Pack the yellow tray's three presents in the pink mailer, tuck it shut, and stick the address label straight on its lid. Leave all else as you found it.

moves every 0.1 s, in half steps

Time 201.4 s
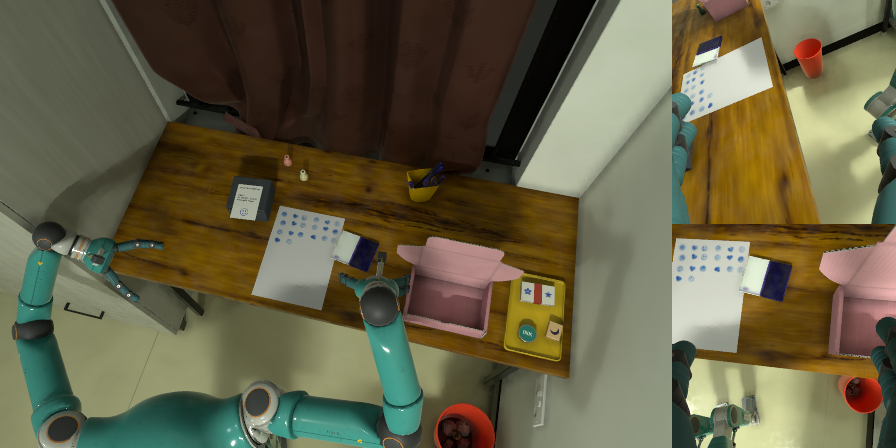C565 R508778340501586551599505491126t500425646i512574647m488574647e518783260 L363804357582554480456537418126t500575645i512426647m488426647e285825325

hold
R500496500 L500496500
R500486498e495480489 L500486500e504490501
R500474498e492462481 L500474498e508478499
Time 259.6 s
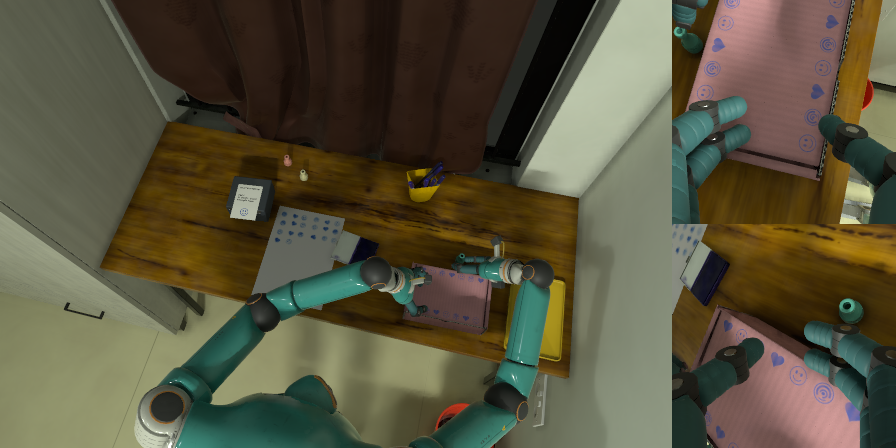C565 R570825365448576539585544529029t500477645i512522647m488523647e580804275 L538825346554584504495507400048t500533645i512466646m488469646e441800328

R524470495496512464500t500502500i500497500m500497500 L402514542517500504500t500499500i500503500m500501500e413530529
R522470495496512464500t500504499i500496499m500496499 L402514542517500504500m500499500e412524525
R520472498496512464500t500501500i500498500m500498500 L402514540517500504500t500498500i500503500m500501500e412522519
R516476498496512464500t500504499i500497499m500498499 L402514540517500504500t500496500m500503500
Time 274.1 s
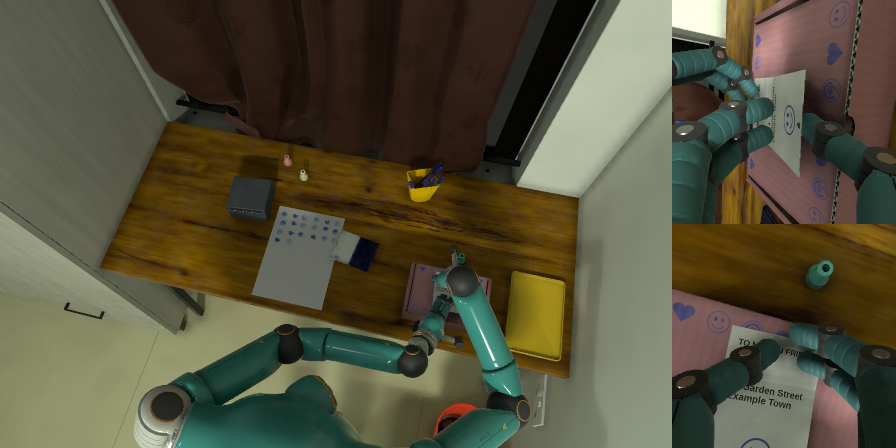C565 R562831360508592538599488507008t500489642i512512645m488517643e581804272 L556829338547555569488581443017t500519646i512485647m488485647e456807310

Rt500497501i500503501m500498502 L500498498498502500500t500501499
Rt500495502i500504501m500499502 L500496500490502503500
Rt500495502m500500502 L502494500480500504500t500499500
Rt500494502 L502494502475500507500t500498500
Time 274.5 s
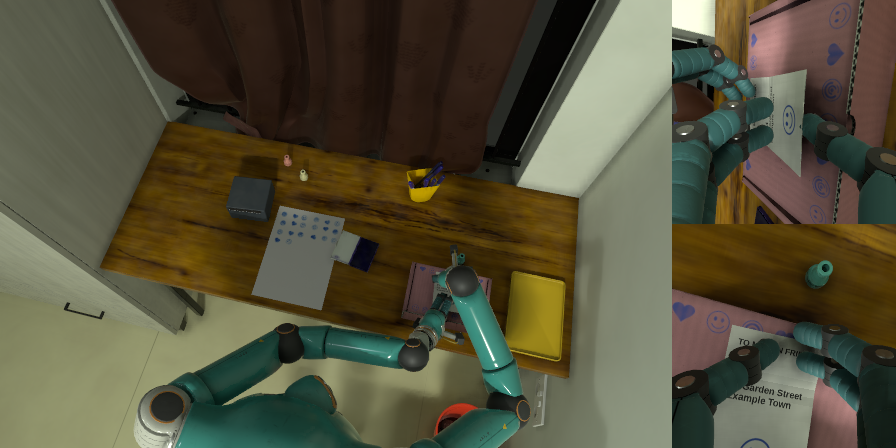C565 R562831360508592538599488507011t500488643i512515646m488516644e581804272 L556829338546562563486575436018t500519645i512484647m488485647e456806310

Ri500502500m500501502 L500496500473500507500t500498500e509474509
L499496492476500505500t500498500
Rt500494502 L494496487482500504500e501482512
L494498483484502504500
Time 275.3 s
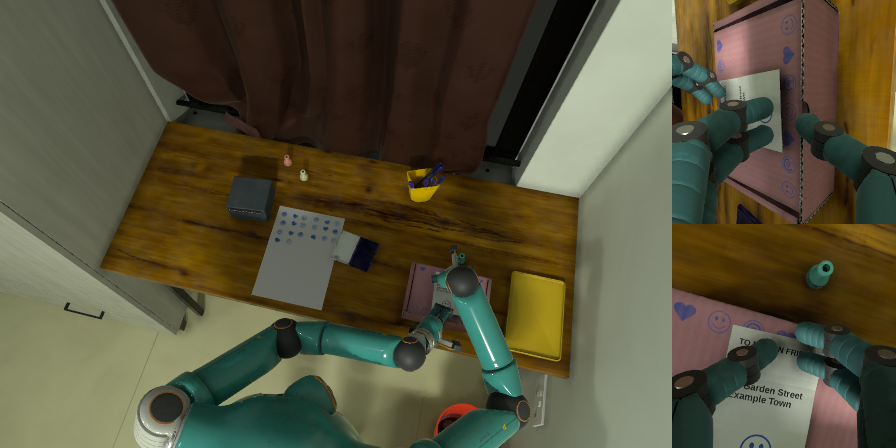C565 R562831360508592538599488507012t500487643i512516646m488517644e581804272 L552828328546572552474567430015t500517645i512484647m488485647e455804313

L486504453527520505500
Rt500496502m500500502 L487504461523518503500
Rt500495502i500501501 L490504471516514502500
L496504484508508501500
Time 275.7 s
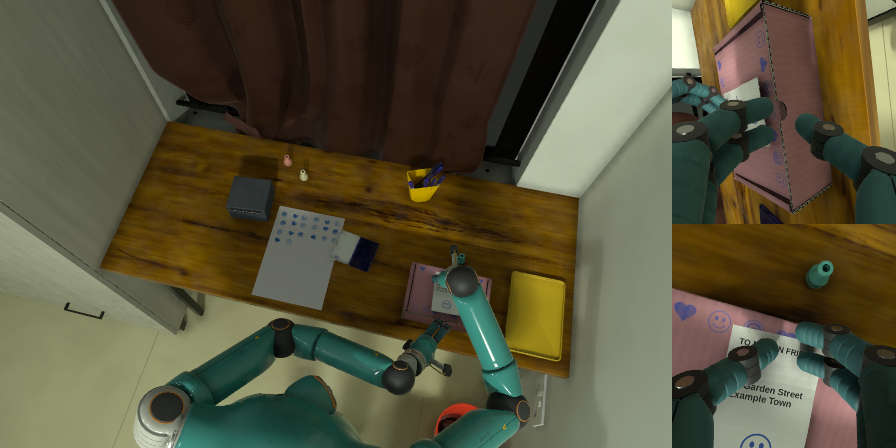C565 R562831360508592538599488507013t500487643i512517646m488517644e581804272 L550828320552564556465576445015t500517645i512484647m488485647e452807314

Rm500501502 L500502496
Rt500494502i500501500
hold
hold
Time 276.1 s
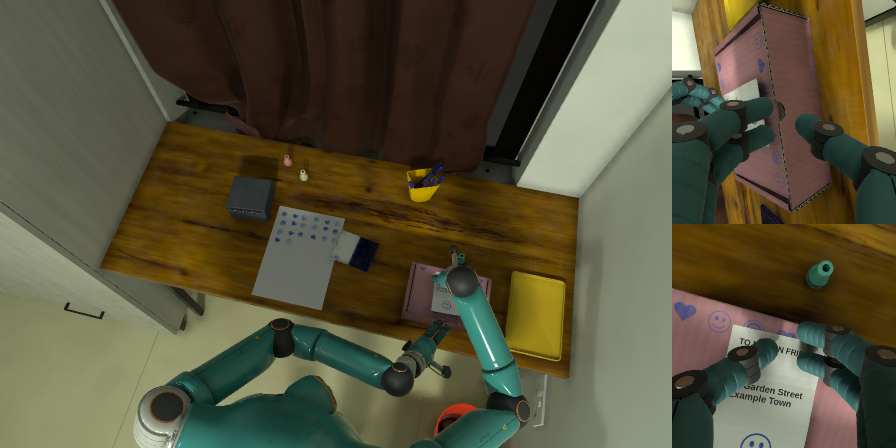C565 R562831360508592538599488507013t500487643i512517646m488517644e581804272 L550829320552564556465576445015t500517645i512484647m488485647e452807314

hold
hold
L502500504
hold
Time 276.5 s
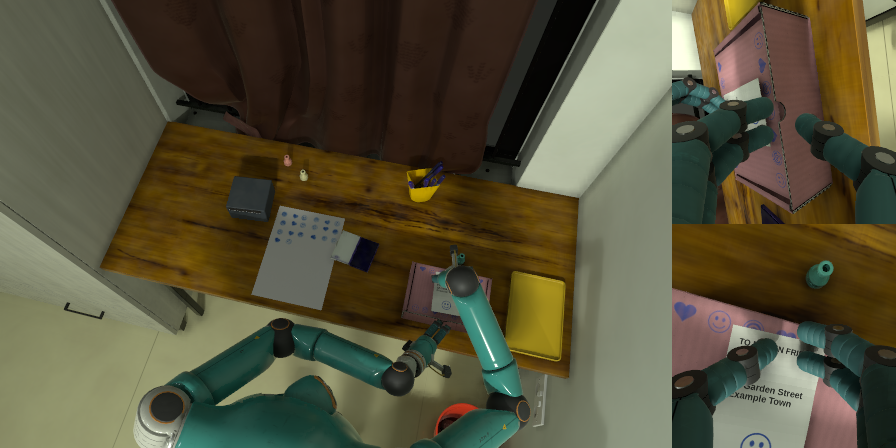C565 R562831360508592538599488507014t500487643i512518646m488517644e581804272 L550828320552564556465576445015t500517645i512484647m488485647e452807314

hold
hold
R496520499 L504522501504504501500e497500504
R496518499 L506544501510508503500
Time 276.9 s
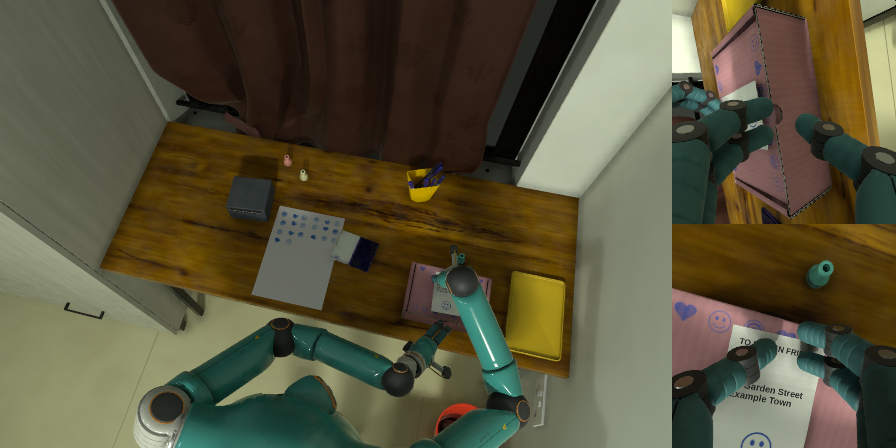C565 R562831360508592538599488507014t500486643i512518646m488517644e581804272 L551831320553563557464577448015t500517645i512484647m488485647e452807314

L506560501514512502500
L506562501514512502500t500499500
R498518498 L507548511510508501500
R498518496 L508530519504506500500
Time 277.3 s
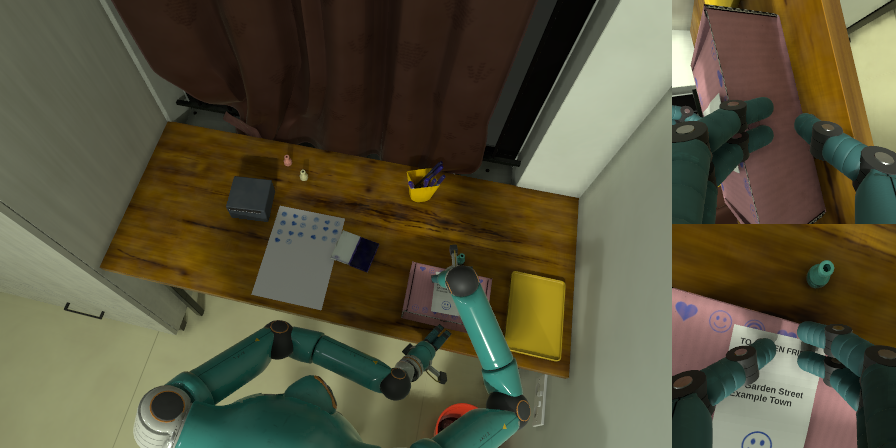C565 R561831360508592538599489507015t500486644i512518646m488517645e581804272 L552842321556559559460581458015t500516645i512484647m488485647e450810314

R495518491 L507516521
R494518483 L504510518
R492520471 L503504510
R491520463 L500502504
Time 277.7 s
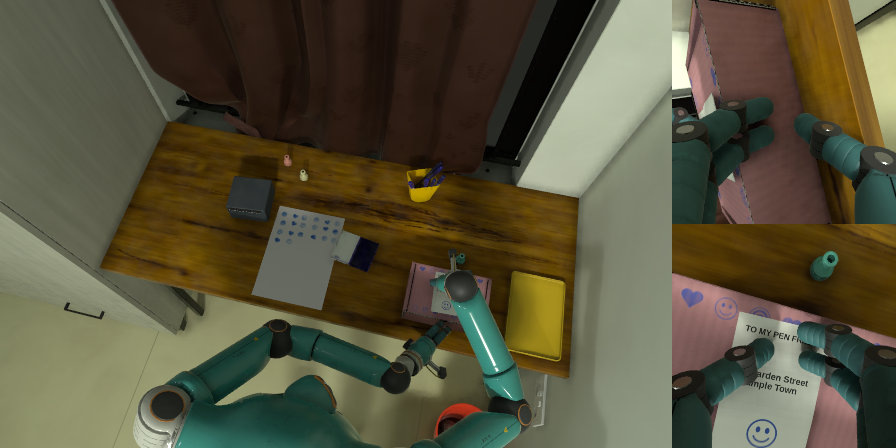C565 R560831356508592538599489507017t500484644i512518646m488518645e582805270 L553844324557559558459581458014t500516645i512484647m488486647e449810314

R489520459 Lm500499500
R489520459
R489520459
R491522457
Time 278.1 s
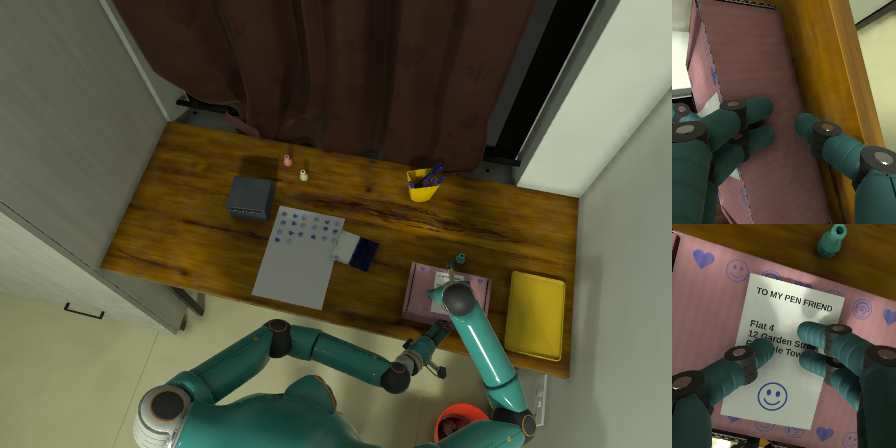C565 R558831349508592539599489507017t500484644i512518646m488519646e583806265 L553844324557559558459581458014t500516645i512484647m488486646e449810314

R491522459 Lm500498501
R491520459 Lm500498501
R489520459 Lm500497501
R489520461
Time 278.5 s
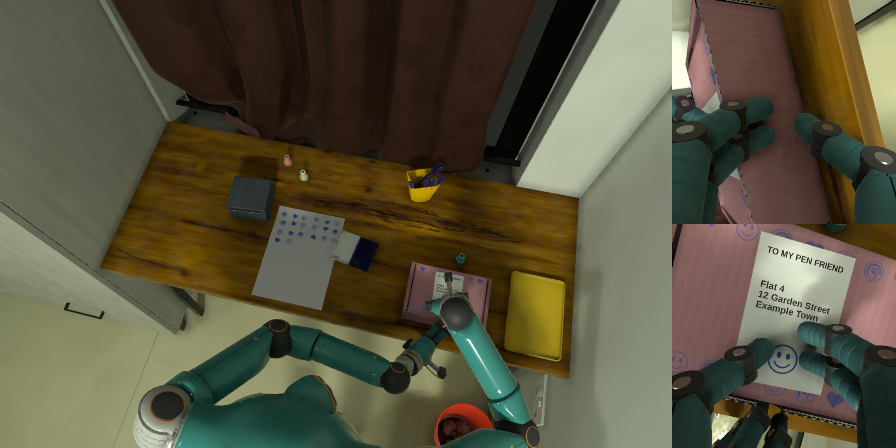C565 R556831341508592539599489507017t500484644i512518646m488518645e585808259 L553844324557559558459581458014t500516645i512484647m488486646e449810314

R492520467
R495520474
R496518482 Lm500496501
hold
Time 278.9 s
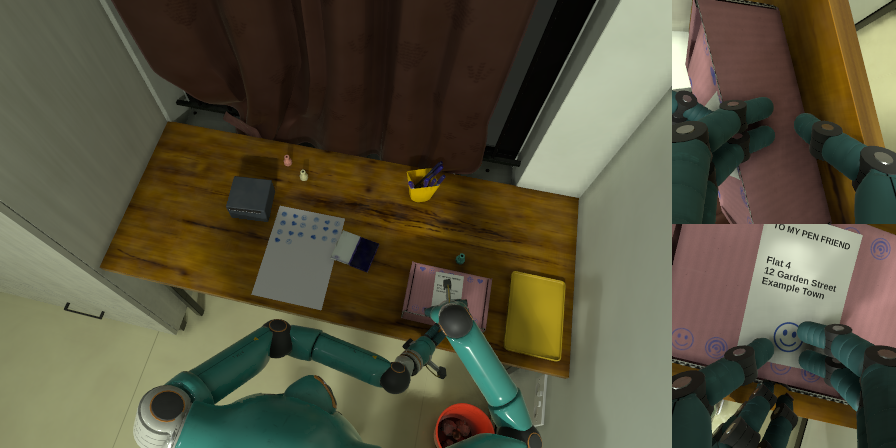C565 R556832337508592539599489507017t500484644i512518646m488518645e586808256 L553844324557559558459581458014t500516645i512484647m488486646e449810314

hold
Lm500496501
L500500502
R500506496 L492496497m500495501
R500494496 L481490492t500501500m500494501
R500476500m500500501e507482507 L466480488m500496501e480498519
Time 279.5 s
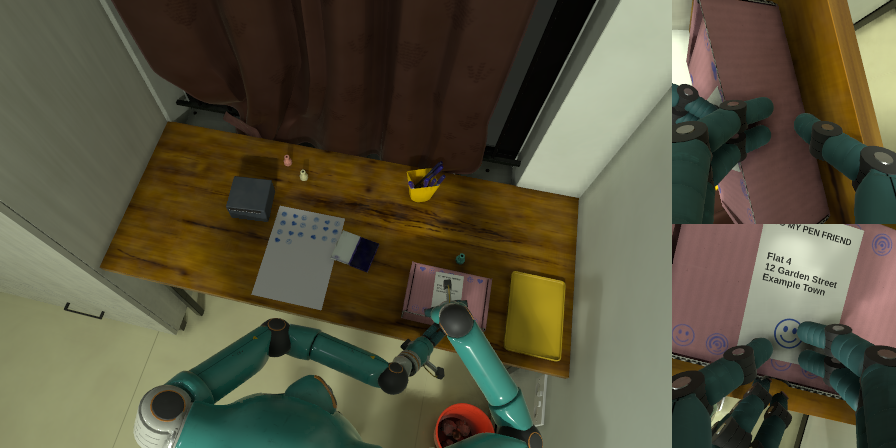C565 R556831337507593537599489507019t500482645i512518646m488518646e586808256 L551843324557559558459581458016t500516645i512484647m488482647e447811315

R502458504504500500500t500496500i500503500m500502500e515466508 L456468487500502500500t500505500i500496500m500497500e471494528
R507448509508500499500t500496500i500504500m500503500e515464508 L446454501500506500500t500505500i500495499
R514446514510500499500t500495500i500504500m500504500 L439444514500508502500
R521442520514500496500t500494500i500506500m500506500 L438434522500508502500t500507500i500493500m500495500
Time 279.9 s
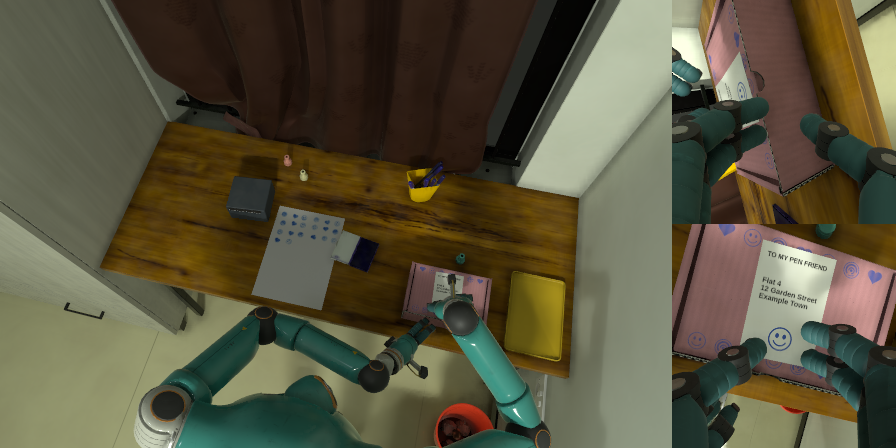C565 R557820339508590542599488507026t500478645i512521646m488520646e589801258 L539833324559558556458581460024t500521645i512480646m488479647e439809324

R523446521516500496500 L440436521500510500500t500504500i500496500m500497499
R523452521516500496500t500495500i500506500m500506500 L450446518500508500500t500507500i500493500m500493499
R518462518512500497500 L461460513500506500500i500495500m500495500e465478526
R511478511508500497500 L481480506
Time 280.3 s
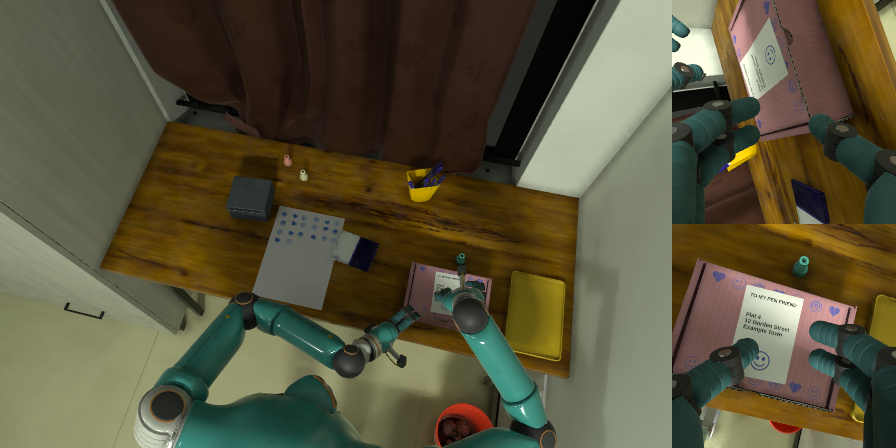C565 R562810343510585551599485505038t500472645i512527647m488527646e590797258 L529821327562558552455581463037t500528645i512474646m488474646e429805331

L494494503
hold
hold
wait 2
L500502500
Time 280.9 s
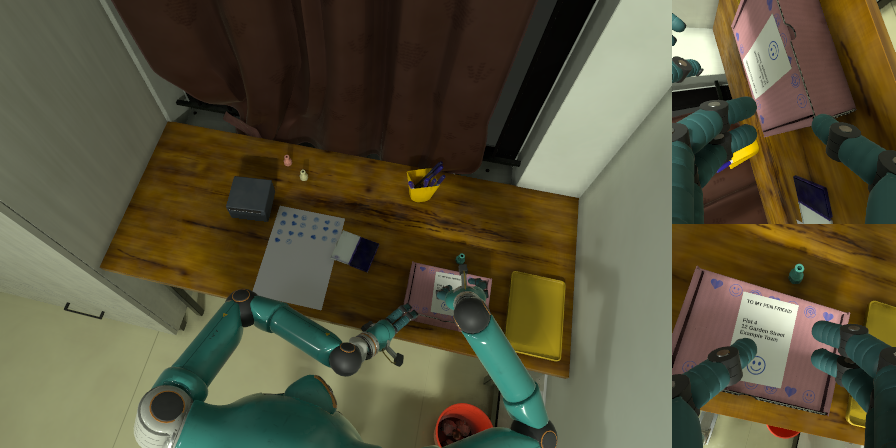C565 R562809344511584552599484505040t500471645i512528647m488528646e590797258 L528820328562558552455581463040t500529645i512472646m488472647e428804332

R500504500
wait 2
L500502500
hold
R499510508496500500500t500502500i500498500m500499500
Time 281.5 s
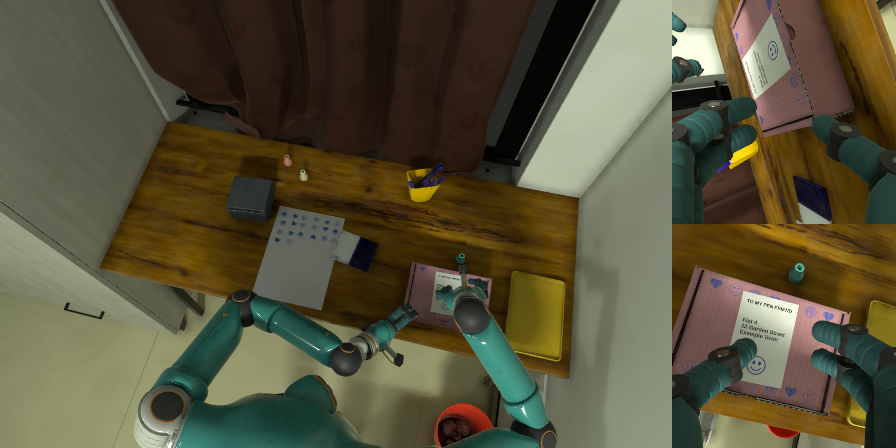C565 R562809344511585552599484505040t500471645i512528647m488528646e590797258 L528820328562558552455581463040t500529645i512472646m488472647e428804332

R499524522492500503500t500507499i500494499m500494499
R499540540486502504500t500504500i500495500m500495500
R498552553482504504500t500504500i500495500m500496500
R497558555482502504500t500503501i500496501m500496501
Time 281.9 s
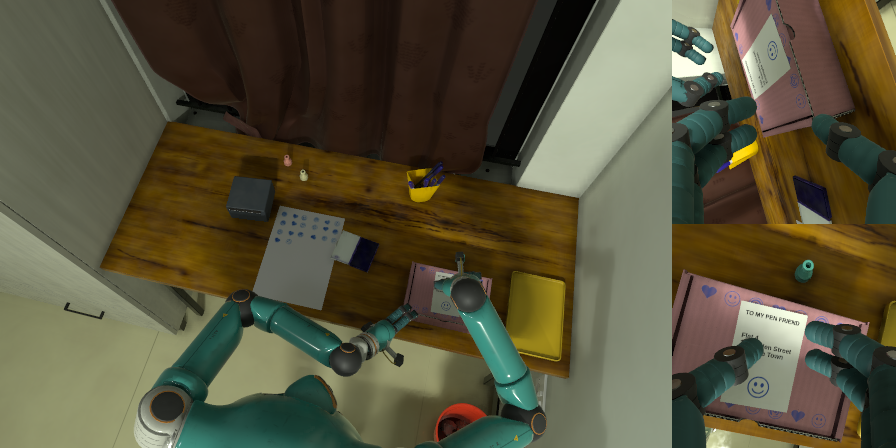C565 R562818353509590542599488505029t500477645i512523646m488523646e587799266 L528820328562558552455581463040t500529645i512472646m488472647e428804332

R498558549484502504500t500504500i500496500m500496500
R500550536490502503500t500502500i500498500m500499500
R500542520t500509497i500492498m500493498
R499534508500500500500t500503499i500497499m500498499
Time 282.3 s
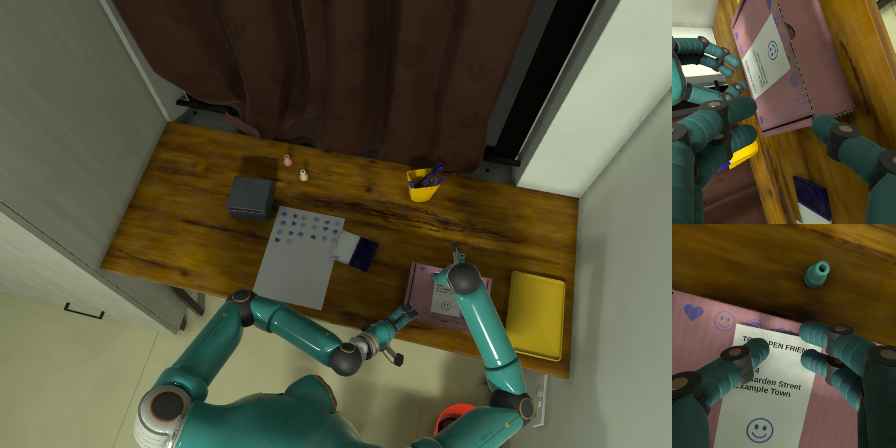C565 R562829359507593537599490505018t500483644i512517646m488518646e582801273 L528820328562558552455581463040t500529645i512472646m488472647e428804332

R500528502t500508497i500494498m500493498
R500520502t500497502i500502501m500501501
R500516500t500496502i500503501
R498516500m500503502 L498502500
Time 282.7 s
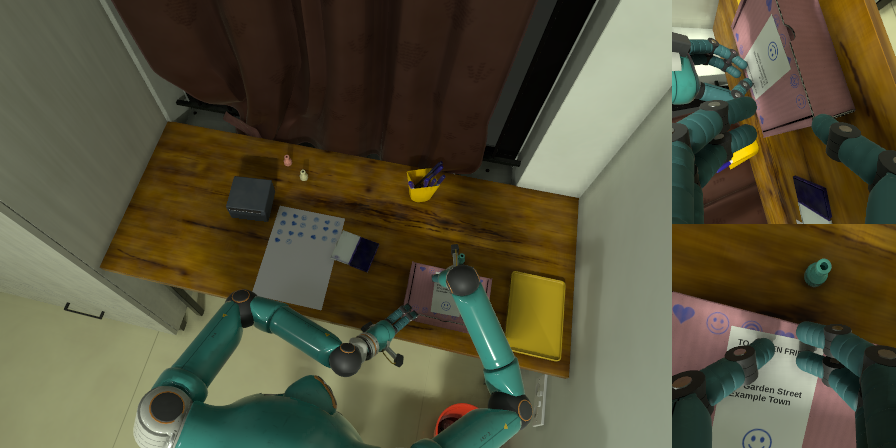C565 R562831360508592537599489505015t500485644i512517646m488516645e581803272 L528820327562558552455581463040t500529645i512472646m488472647e428804332

Rt500495502
Rt500494502m500504503
Rt500493502 L502500502
Rt500492503m500505504
R498512500t500492503
R498506500t500491503m500506504
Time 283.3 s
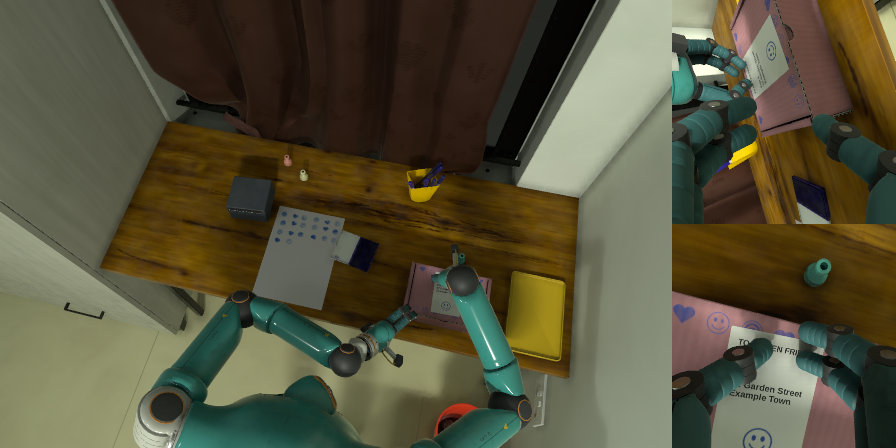C565 R562831359508593537599489505018t500483645i512519646m488516646e581803272 L528820327562558552455581463040t500529645i512472646m488472647e428805332

R500492500t500488502i500503500m500510503
R500472500t500489502m500511502
R504446498502500500500t500489500i500506500m500511500
R509428489506500499500t500499499m500503498
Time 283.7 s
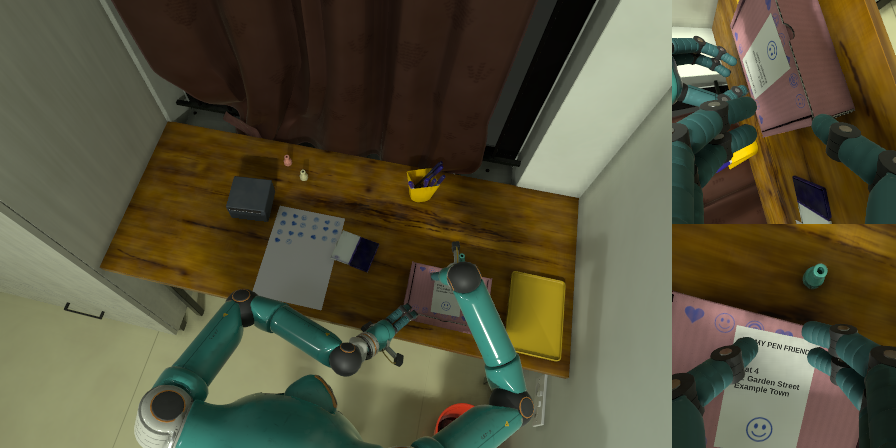C565 R562825359508593537599489505036t500471647i512522646m488527648e582800274 L528820328562558552455581463040t500529645i512472646m488472647e428805332

R517422476512500497500t500499499i500507500m500502498
R526422463518500496500t500501499e533470458
R531428458518500496500t500498499i500506500m500503499
R528440464516500496500t500498500m500503500
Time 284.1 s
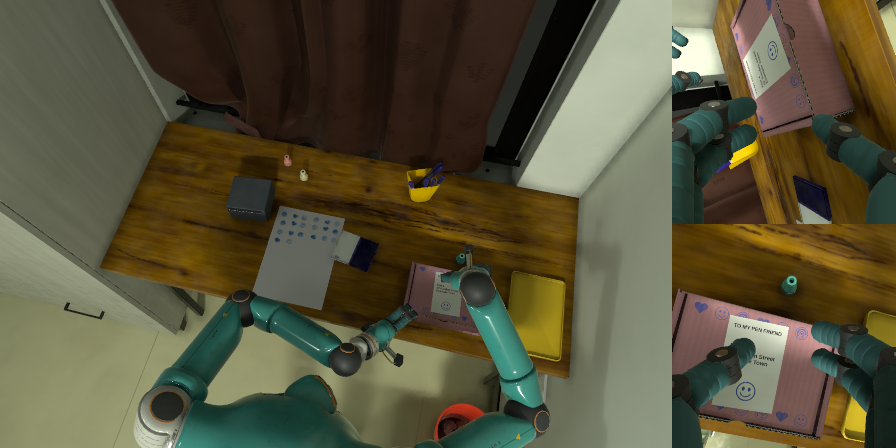C565 R567808353511588547599486503042t500470645i512528646m488528646e588794266 L528820327562558552455581463040t500529645i512472646m488472647e428804332

R517462478512500497500i500502500m500502500
R507482491
hold
hold
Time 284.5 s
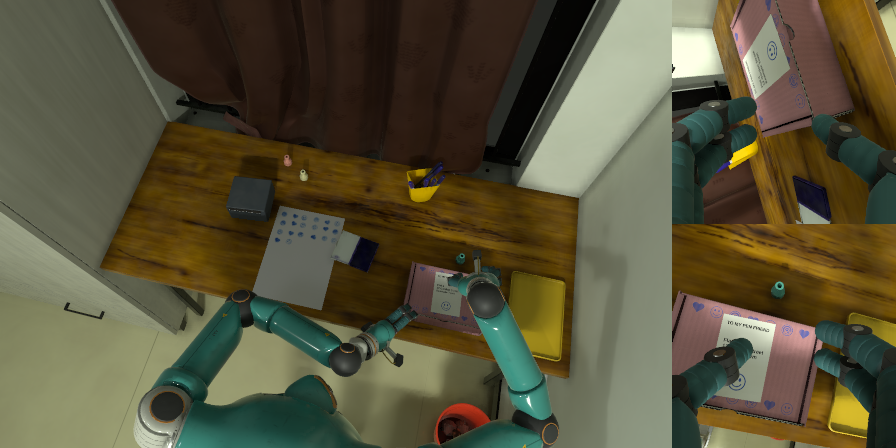C565 R569803350512585552599484503045t500468646i512530646m488530646e590793262 L528820327562558552455581463040t500529645i512472646m488472647e428804332

hold
R500502500
hold
hold
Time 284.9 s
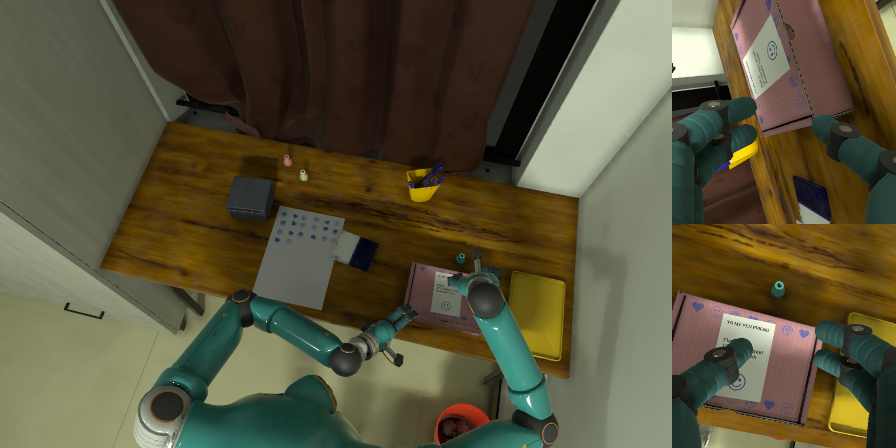C565 R569803350512585552599484503045t500468646i512530646m488530646e590793262 L528820327562558552455581463040t500529645i512472646m488472647e428804332

hold
hold
hold
hold
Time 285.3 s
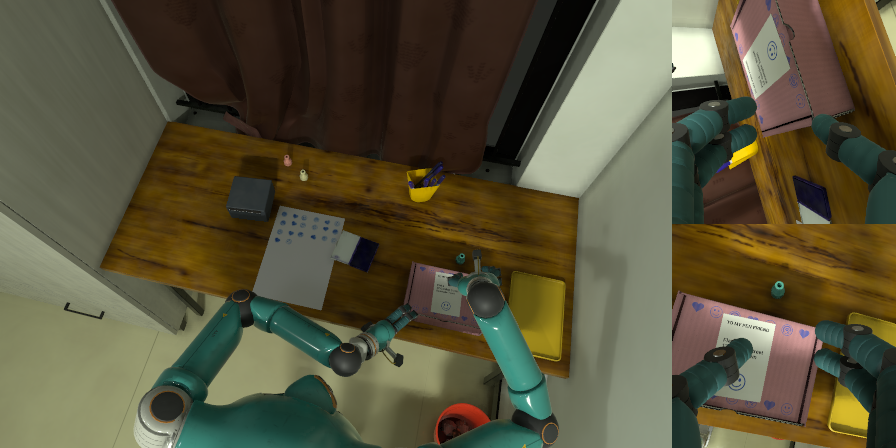C565 R569803350512585552599484503045t500468646i512530646m488530646e590793262 L528820327562558552455581463040t500529645i512472646m488472647e428804332

done
